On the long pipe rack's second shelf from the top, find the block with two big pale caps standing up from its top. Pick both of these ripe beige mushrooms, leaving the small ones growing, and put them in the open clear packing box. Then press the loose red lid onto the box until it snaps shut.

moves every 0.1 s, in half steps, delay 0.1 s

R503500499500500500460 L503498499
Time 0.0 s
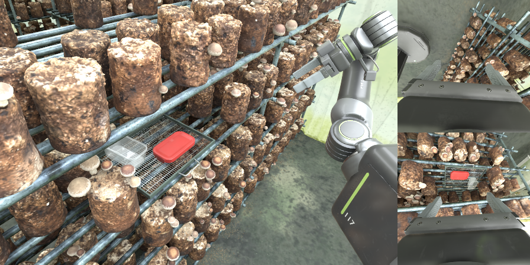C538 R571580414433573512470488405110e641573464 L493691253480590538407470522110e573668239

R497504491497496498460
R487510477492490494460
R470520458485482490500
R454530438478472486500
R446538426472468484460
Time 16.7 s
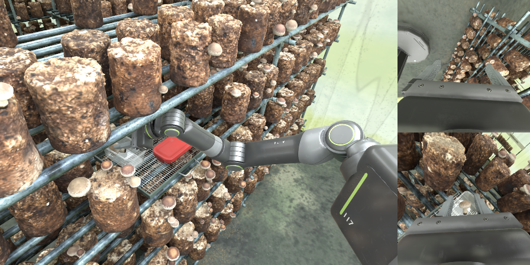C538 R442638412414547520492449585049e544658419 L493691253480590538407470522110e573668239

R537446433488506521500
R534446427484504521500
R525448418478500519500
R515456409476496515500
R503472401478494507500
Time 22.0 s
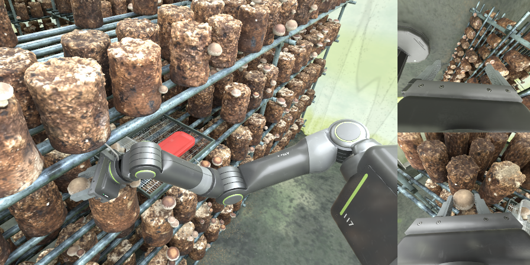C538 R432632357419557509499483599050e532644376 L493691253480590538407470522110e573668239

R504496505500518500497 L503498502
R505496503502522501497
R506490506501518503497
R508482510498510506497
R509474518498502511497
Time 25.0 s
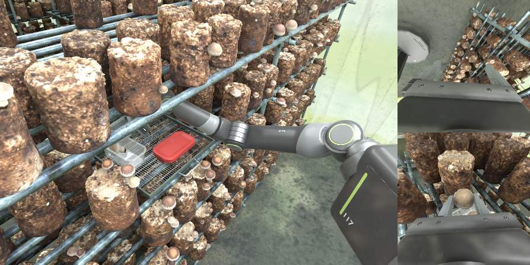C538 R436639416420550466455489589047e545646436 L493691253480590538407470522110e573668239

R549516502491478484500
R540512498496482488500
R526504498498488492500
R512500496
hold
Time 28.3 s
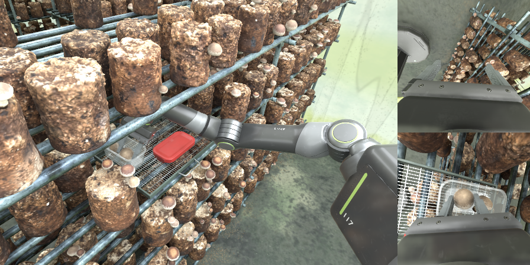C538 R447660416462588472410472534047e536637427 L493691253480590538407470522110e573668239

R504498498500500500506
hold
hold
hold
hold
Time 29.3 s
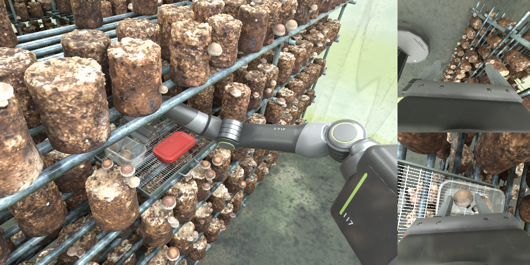C538 R446658416460586470411470535053e537638428 L493691253480590538407470522110e573668239

R502466504481500526500
R505456503480500527500
R509452504480502527500
R515454503479506524500
R521460497478510519500
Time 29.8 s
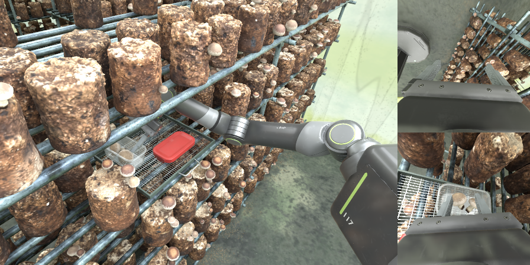C538 R447648418440568457420457543053e545642439 L493691253480590538407470522110e573668239

R528474490477516509500
R538488487477522499500
R549498484478524493500
R558504486482524488500
R565510485481526485500
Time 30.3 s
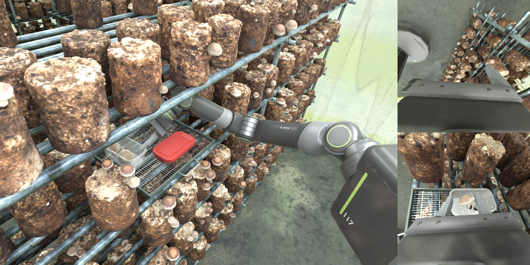C538 R458644415430558457433469567053e560648451 L493691253480590538407470522110e573668239

R569514486482526483500
R572514485482524483500
R572514485481524485500
R576516483481526485500
R580516481481526485500
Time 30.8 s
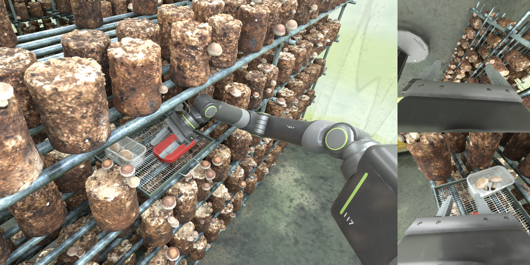C538 R476649412430561464447489584053e572649459 L493691253480590538407470522110e573668239

R581514479480524487500
R577514479480520487500
R562512483484516487500
R542508487489512491500
R522504493493506496500
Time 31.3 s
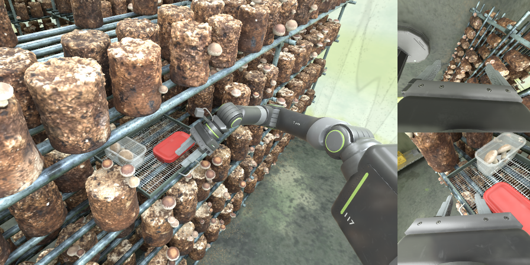C538 R495653407430564468465508593053e586644468 L493691253480590538407470522110e573668239

R507502497
hold
hold
R506506499500500500540
R507514500500500500540
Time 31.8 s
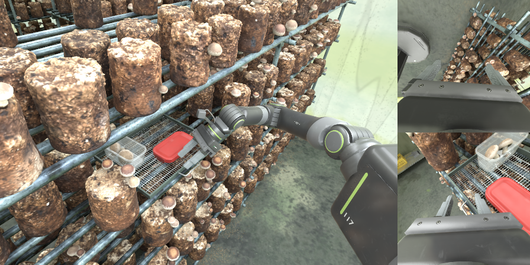C538 R496654406431564467466511593053e587643468 L493691253480590538407470522110e573668239

R507518500500500500540
R506520499500500500540
R504522498500500500540
R503524499500500500534
R498522503
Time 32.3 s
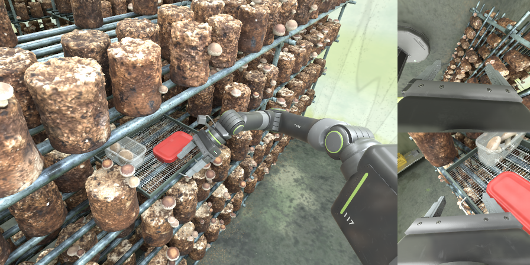C538 R496660406431564467466511593093e589648467 L493691253480590538407470522110e573668239

R491516506
R482506509
R472500513
R467498514
R467498514
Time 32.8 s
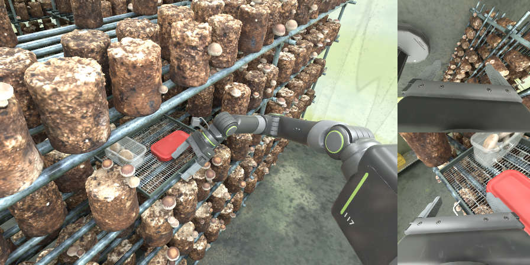C538 R491663409431564467466511593109e588652464 L493691253480590538407470522110e573668239

R470498516
R471498519
R472498520
R472496520
R470496516
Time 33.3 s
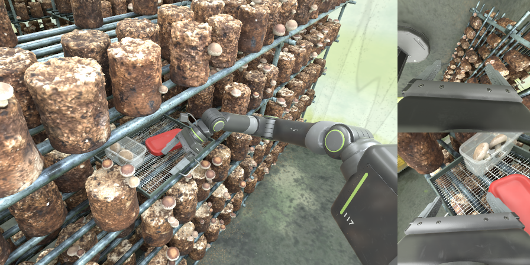C538 R481663414431564467466511593109e582654461 L493691253480590538407470522110e573668239

R467498514
R468498512
R470498513
R470496516
R473498518
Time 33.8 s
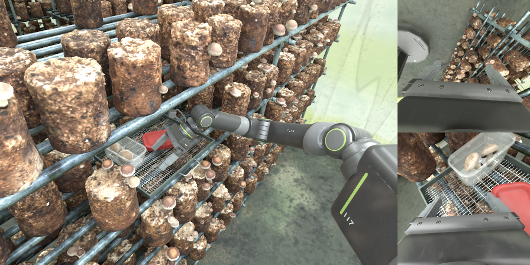C538 R472663419431564467466511593109e576655457 L493691253480590538407470522110e573668239

R479498524
R483496529
R487490527
R493486522
R501478520502504501500
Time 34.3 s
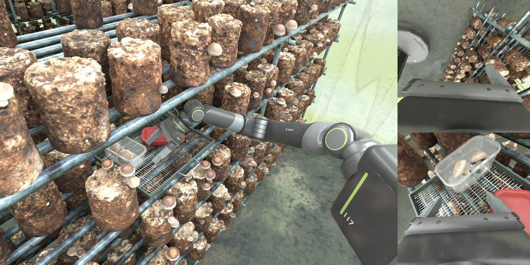C538 R466662426431564467466511593109e572653456 L493691253480590538407470522110e573668239

R509474526504512501500
R518480548507522500500
R525488572509530501500
R530492582508532503500
R528492581509532504500
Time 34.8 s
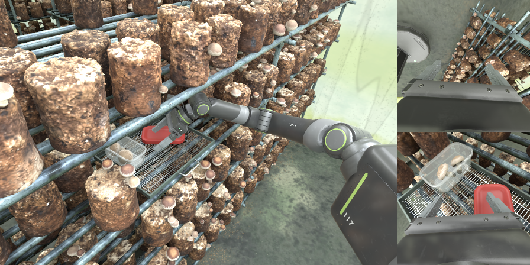C538 R469658439426565484484506599109e577646463 L493691253480590538407470522110e573668239

R523492566509526504500
R519492544506518502500
R512494522
hold
hold
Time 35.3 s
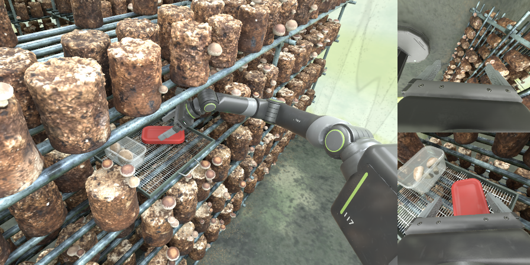C538 R473657453424564500501501600109e585639469 L493691253480590538407470522110e573668239

hold
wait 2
R504510508502506501500
R503524517502508501500
R502528516500506500500
R503524509500504500500
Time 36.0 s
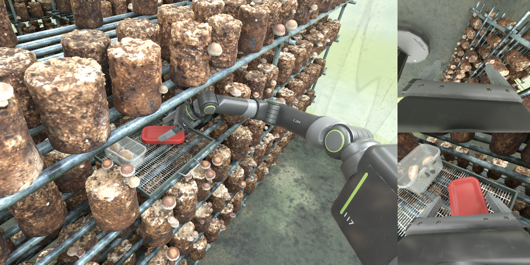C538 R473660455423564503504500600109e585641469 L493691253480590538407470522110e573668239

R503522502
R504520498
R504510498
hold
hold
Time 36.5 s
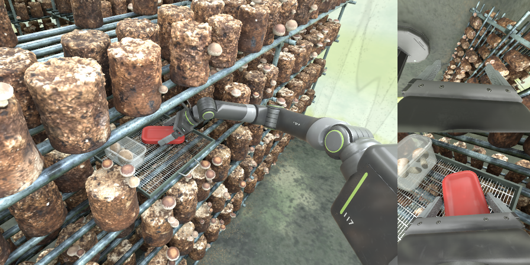C538 R473666456424564504506500600109e586645467 L493691253480590538407470522110e573668239

R504498498500500500485
hold
hold
hold
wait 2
R504494498
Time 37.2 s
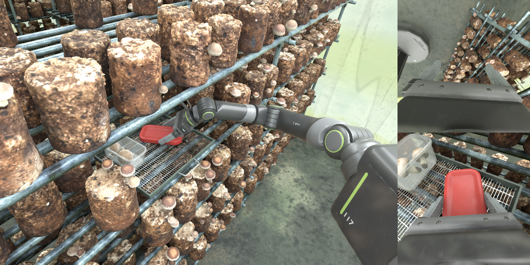C538 R473666456424565504506500600097e586645467 L493691253480590538407470522110e573668239

R504490498
R502480497
R500468493
R496448488
R492426483
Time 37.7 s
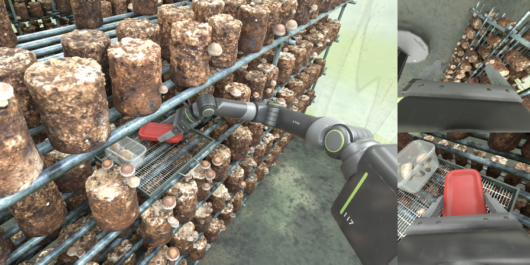C538 R472661455424565504506500600097e585643468 L493691254480590538407470522110e573668239

R482424473502504501500
R471434461502512501500
R458458448500522500500
R447482438500530500500
R443496434500534500500
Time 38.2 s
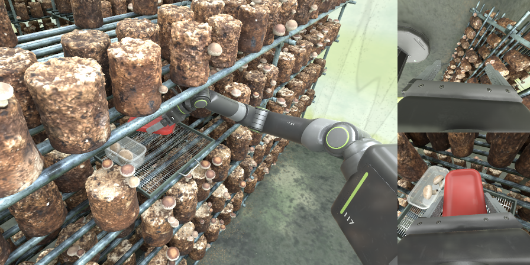C538 R464645446425564514518500598097e569644460 L493691254480590538407470522110e573668239

R444500432500534500500
R446498433502534501500
R449498435502534501500
R457498442500530500500
R467500456502522501500
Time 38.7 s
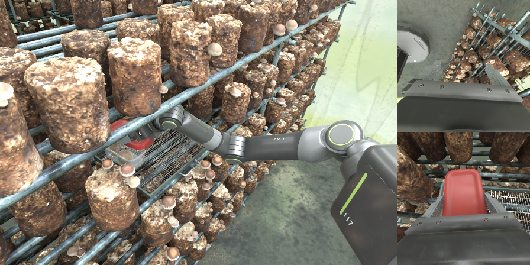C538 R446645426434565538550500586097e541653420 L493691253480590538407470522110e573668239

R480500472502514501500
R493500488
R501498498
hold
hold
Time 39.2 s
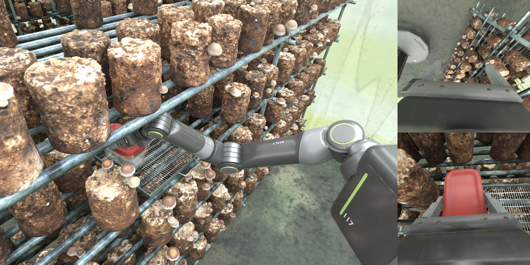C538 R443646422437564543556499583097e537652413 L493691253480590538407470522110e573668239

hold
hold
R503498499
hold
R502498501
hold
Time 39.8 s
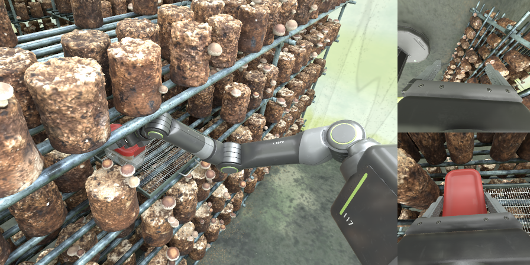C538 R443646422437564543555499583097e537652413 L493691253480590538407470522110e573668239

hold
hold
R505500503492500502500
R507502507482500502500
R507504507480502501500
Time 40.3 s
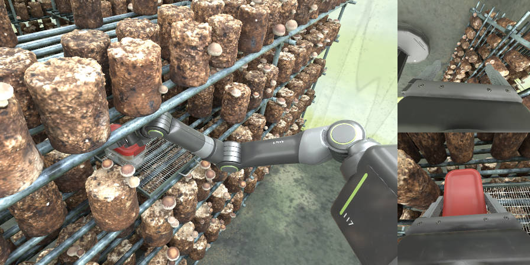C538 R443646423436566540555503583097e538651414 L493691253480590538407470522110e573668239

R507506507484502502500
R505510503492500502500
R503512499
R502510494
R504506491
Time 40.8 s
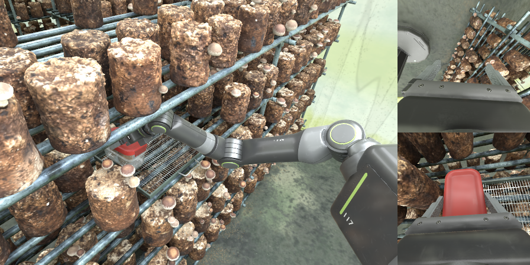C538 R443649424436569534556512582097e539651418 L493691253480590538407470522110e573668239

R505502489
R505500489501500498500
R504500491506500494500
R503502492513498492500
R504502493514498493500
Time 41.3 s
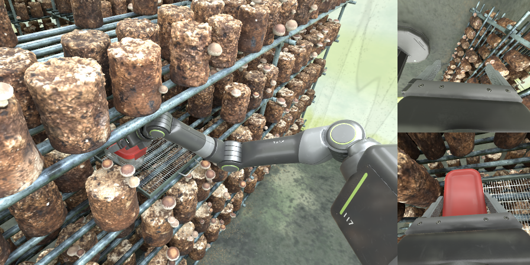C538 R444650421438569536556507582097e539652415 L493691253480590538407470522110e573668239

R505502496512500496500
R507502497509500501500
R508504498506500506500
R507504500503500507500
R504504501504500505500
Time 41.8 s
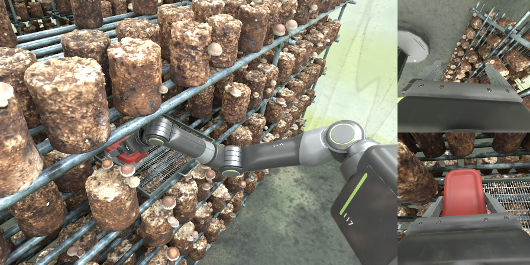C538 R444652420438566542556500583097e539655412 L493691253480590538407470522110e573668239

R503502499502500504500
hold
hold
hold
R504496501500500500513
hold
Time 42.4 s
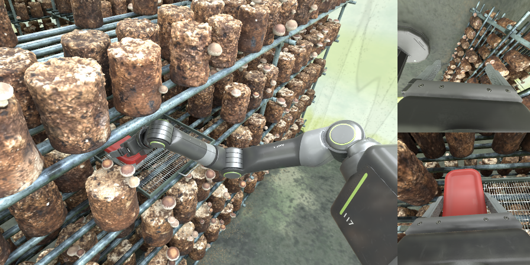C538 R444653420436564543556500583097e540657412 L493691253480590538407470522110e573668239

hold
R503498499
hold
hold
R503492499
R502480501
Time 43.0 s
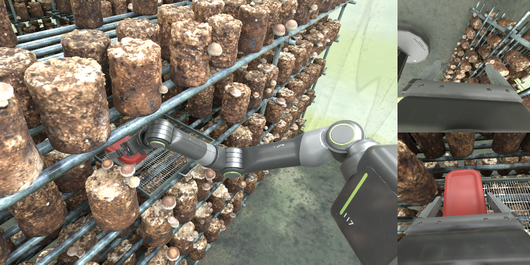C538 R444653420436564543556500583110e540656412 L493691253480590538407470522110e573668239

R499474504
R494478506
R494484506
R498492503
hold
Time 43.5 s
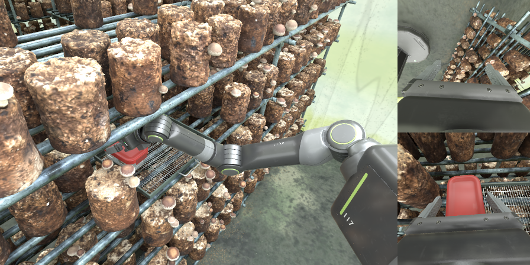C538 R443648421437564543556500583110e538653412 L493691253480590538407470522110e573668239

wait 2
R503498499500500500460
R503498499500500500460
R503498499500500500460
hold
R504498501500500500460
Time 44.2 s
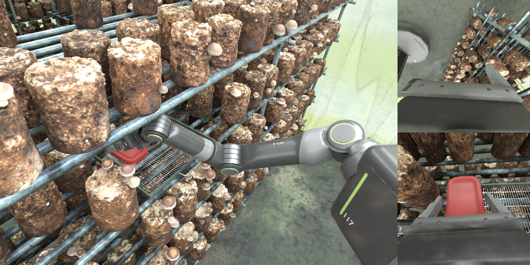C538 R442648421437564543556500583097e538652412 L493691253480590538407470522110e573668239

hold
hold
hold
R503502499
R503508499
